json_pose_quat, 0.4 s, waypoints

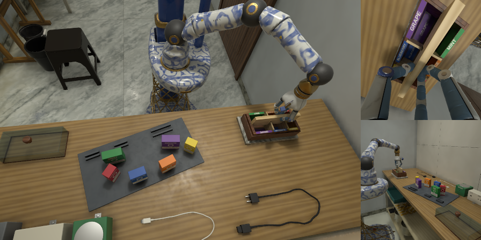R 464 429 902, 2 -2 -100, -100 1 -2, 7, tips 0 -22 146, 6 4 145, -5 4 146. Base. Camera 842 -129 1610, -49 12 -87, 14 99 6
{"arm": {"position": [0.464, 0.429, 0.902], "rotation": [0.003, 0.703, -0.711, 0.014], "gripper": 0.007, "thumb": [0.000, -0.022, 0.146], "index": [0.006, 0.004, 0.145], "middle": [-0.005, 0.004, 0.146]}, "base": [0.000, 0.000, 0.000]}

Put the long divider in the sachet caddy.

{"arm": {"position": [0.464, 0.428, 0.897], "rotation": [0.003, 0.703, -0.711, 0.015], "gripper": 0.017, "thumb": [0.000, 0.001, 0.134], "index": [-0.020, -0.011, 0.124], "middle": [0.022, -0.013, 0.123]}}
